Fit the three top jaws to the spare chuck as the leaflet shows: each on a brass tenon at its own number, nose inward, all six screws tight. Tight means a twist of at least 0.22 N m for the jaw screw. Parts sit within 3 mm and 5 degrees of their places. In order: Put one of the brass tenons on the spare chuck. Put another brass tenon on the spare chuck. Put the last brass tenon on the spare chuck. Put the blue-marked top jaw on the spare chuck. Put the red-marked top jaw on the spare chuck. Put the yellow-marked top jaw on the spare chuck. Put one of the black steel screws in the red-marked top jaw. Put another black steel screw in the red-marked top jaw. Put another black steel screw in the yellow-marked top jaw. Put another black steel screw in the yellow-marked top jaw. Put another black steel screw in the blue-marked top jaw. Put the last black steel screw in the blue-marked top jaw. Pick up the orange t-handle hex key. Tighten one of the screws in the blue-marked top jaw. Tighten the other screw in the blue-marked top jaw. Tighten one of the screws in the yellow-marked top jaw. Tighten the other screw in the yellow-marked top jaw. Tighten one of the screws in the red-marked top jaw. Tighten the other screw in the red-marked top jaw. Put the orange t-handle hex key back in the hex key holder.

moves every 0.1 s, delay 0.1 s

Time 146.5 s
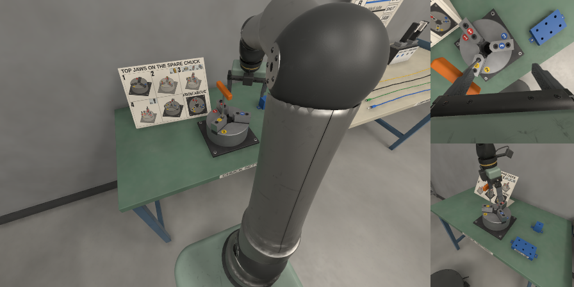C551 R531602395505597526598500482110e529524292

R470501519
R481501532
R501501536
R519500531
R532500516
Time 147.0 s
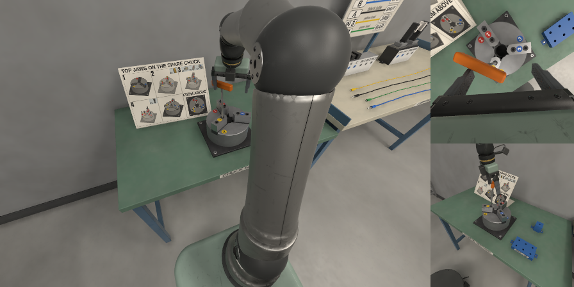C551 R520603405505597525598499482110e526527302

R536501499
R530500480
R517500467
R497499464
R479500470
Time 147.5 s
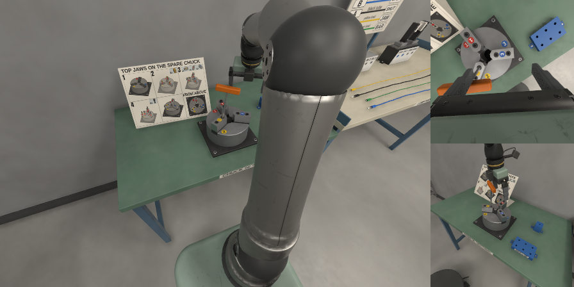C551 R534603399505597526598500482110e529524295

R467501486
R464500503
R472500522
R485501533
R505501535
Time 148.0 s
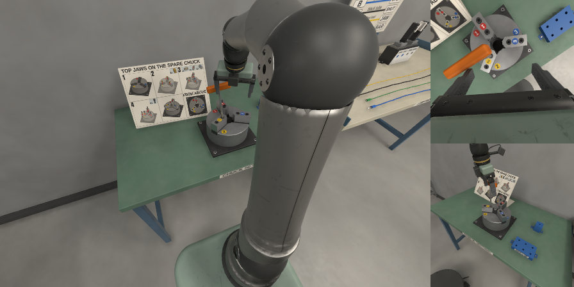C551 R520603398505597526598499482110e527524296

R522500529
R534500512
R537501494
R527499476
R512500466
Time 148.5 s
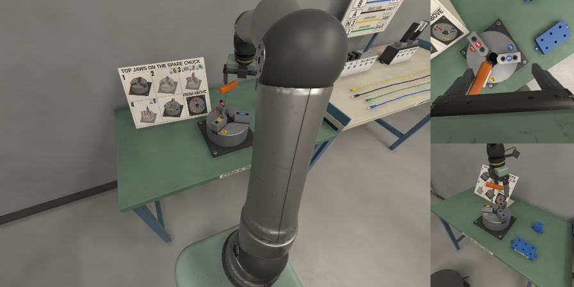C551 R531603408505597525598500482110e529527304

R492500466
R476500473
R466501490
R464501507
R474501525
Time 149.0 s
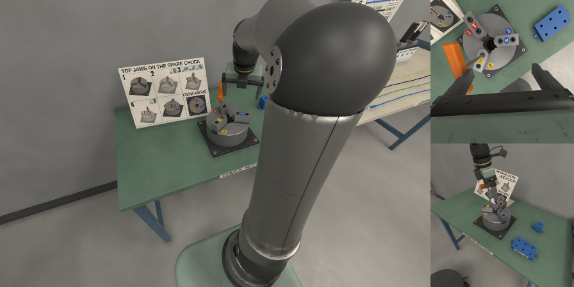C551 R524603395505596526598500482110e527524293

R489501535
R510501535
R521500526500500500480e508508522
R506500510
R483500496501500500460
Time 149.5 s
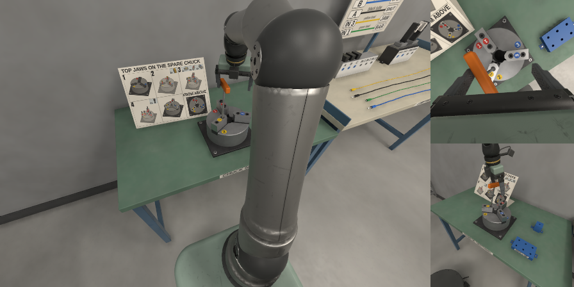C551 R523603409505597525598499482106e528528306

R470500490501499500465
R473500490
R483501494
hold
hold
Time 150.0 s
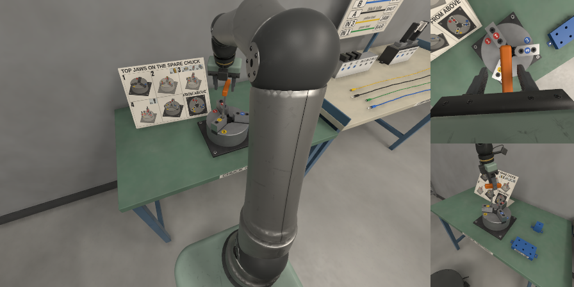C551 R512604406505597526598500483055e525527304

R501500500500500500460
R500500500500500500460
R500500500500500500474
hold
hold
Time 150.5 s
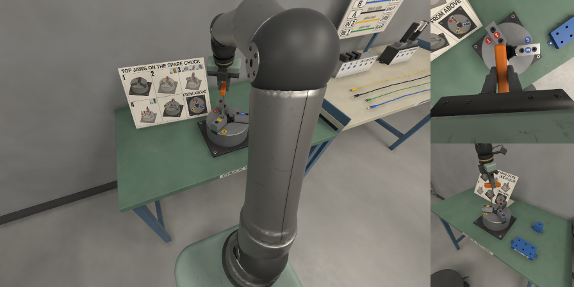C551 R512604406505597526598500483019e525527304

hold
R500500499501508500500
R500500497502516499500
R500500497502518499500
R500500497502518499500
R500499497502519499500
